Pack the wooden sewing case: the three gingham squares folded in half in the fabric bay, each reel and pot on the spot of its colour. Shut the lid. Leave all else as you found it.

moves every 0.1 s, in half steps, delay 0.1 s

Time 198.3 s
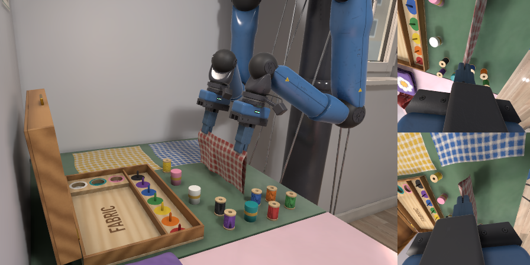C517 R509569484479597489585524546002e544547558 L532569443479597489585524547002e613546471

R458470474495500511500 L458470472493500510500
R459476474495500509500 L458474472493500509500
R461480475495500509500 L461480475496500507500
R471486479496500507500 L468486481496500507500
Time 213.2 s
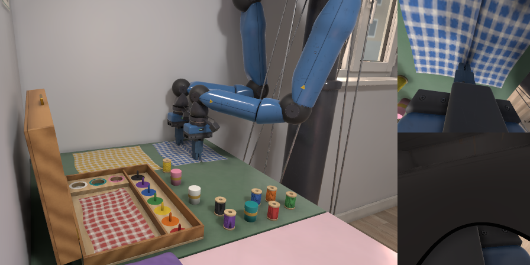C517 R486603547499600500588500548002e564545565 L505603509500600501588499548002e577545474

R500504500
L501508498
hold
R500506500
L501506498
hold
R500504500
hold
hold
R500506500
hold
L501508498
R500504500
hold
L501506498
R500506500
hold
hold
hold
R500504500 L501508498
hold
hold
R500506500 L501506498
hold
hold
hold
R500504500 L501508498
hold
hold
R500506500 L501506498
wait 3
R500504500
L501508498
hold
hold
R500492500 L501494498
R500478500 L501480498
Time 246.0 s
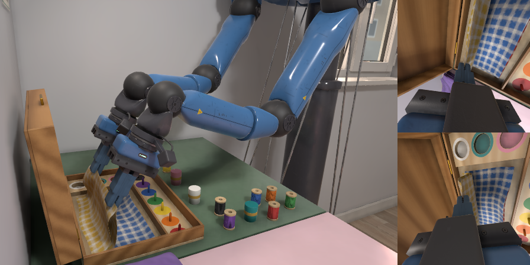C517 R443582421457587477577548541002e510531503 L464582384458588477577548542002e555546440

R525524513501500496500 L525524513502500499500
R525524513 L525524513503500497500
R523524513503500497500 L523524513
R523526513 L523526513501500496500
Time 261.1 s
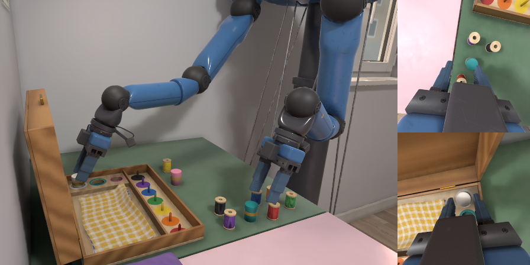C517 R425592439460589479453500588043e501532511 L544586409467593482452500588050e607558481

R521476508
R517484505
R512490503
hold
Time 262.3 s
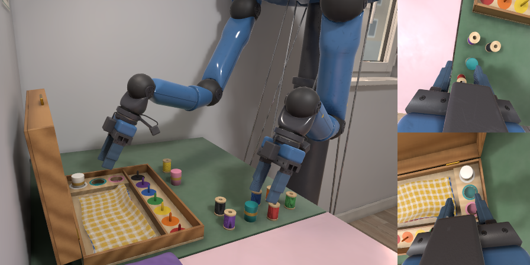C517 R445584444460589478452500588048e515545520 L544585409467593482452500588050e607558481

R574498517 L500500500
R574498519
R574500519
R577502522
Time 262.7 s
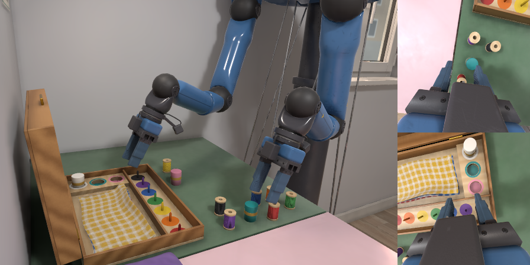C517 R462584448460589478452501588048e525551527 L544586409467593482452500588050e607558481

R584504526
R589506529
R587510531
R577512528
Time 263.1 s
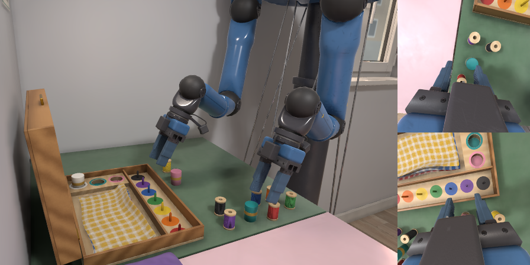C517 R481585454460589478452501588048e534556537 L544586409467593482452500588050e607558481

R559516521
R538522513
R515536506
R502546501
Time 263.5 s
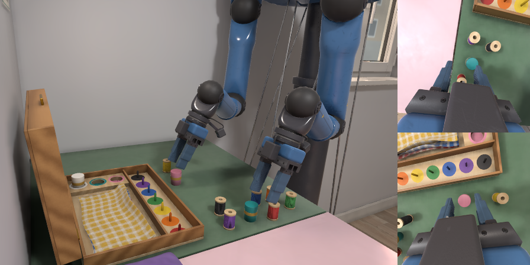C517 R490591457460589478452500588048e539558543 L544586409467593482452500588050e607558481

R498544499
R496534499
R498518499
R500506500
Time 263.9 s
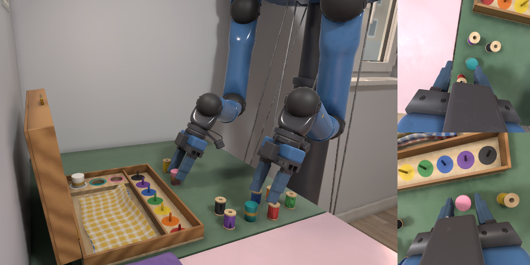C517 R489598457460589478452500588048e539558544 L544586409467593482452500588050e607558481

hold
hold
R500498500500500500478
hold
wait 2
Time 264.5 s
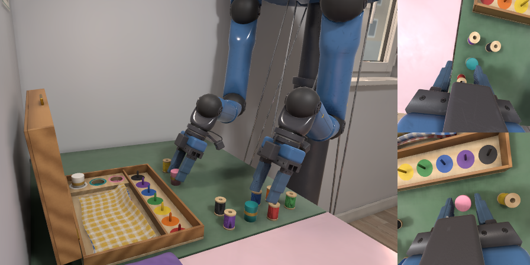C517 R489598457461589478452500588034e539558544 L544586409467593482452500588050e607558481

R500500500
hold
hold
R500500500500500500493
R500500500500500500504
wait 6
R500480500
R498462499
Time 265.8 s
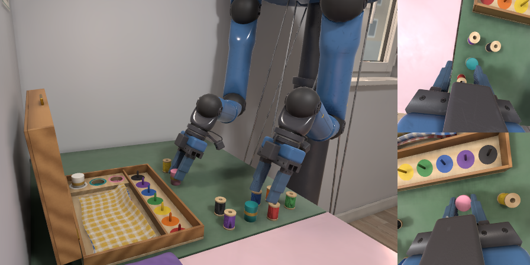C517 R489596457460589478452500588032e539558544 L544586409467593482452500588050e607558481

R496452499
R492452500
R478462498
R458476494
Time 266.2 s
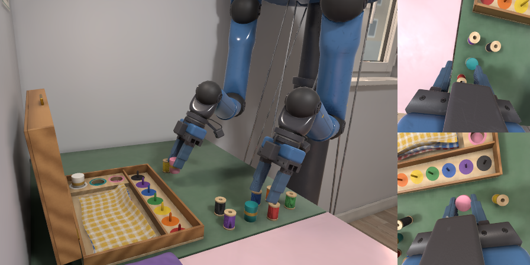C517 R488588457461589478452501588032e538558542 L544586409467593482452500588050e607558481

R438486493
R424488491
R420492490
R420496488
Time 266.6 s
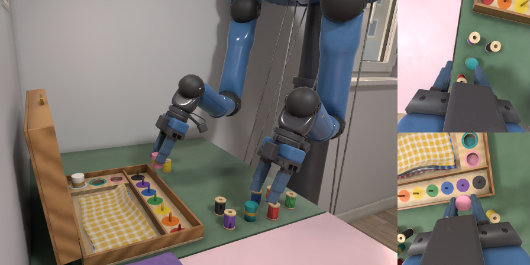C517 R473584455461589478452501588032e533556536 L544586409467593482452500588050e607558481

R420498488
R420502488
R427506488
R437510489
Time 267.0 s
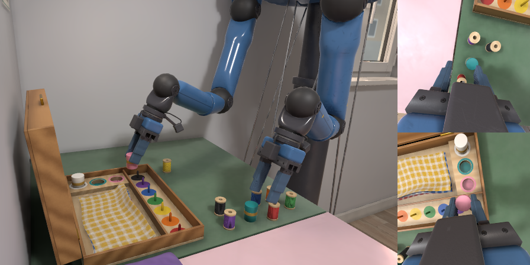C517 R453585452461589478452500588032e522551528 L544586409467593482452500588050e607558481

R457518492
R474526497
R488528499
R496526499
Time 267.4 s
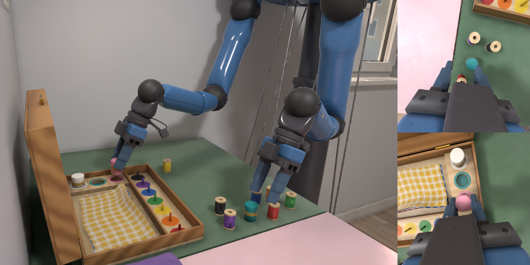C517 R446590450461589478452500588032e518549526 L544586409467593482452500588050e607558481

R500516500
hold
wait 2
R500500500
R499504502
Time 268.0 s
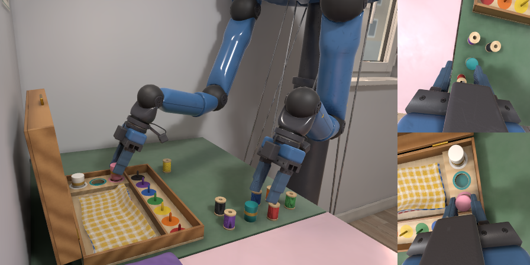C517 R446593450460589478452500588032e518549526 L544586409467593482452500588050e607558481

R499506502
R500508500
R500508500
R500506500
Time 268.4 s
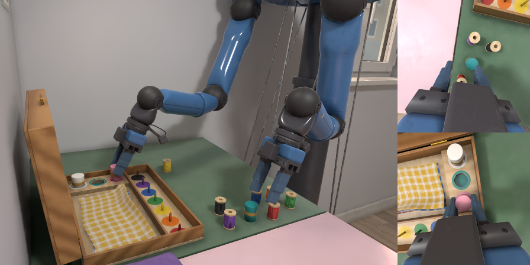C517 R446594451461589478452500588032e518549526 L544586409467593482452500588050e607558481

R500506500
R502508501
R502508501
R500508500
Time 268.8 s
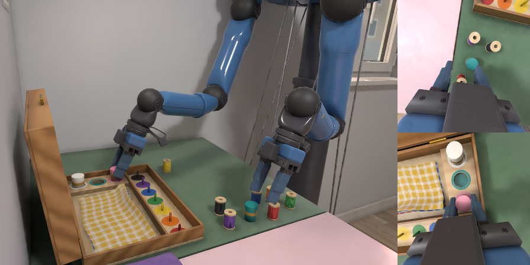C517 R446596451461589478452500588032e518549527 L544586409467593482452500588050e607558481

R500506500
hold
hold
R500504500500500500511
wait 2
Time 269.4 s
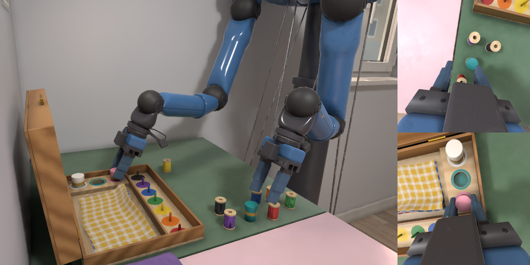C517 R446597450460589478452500588032e518549527 L544586409467593482452500588050e607558481

hold
hold
hold
hold
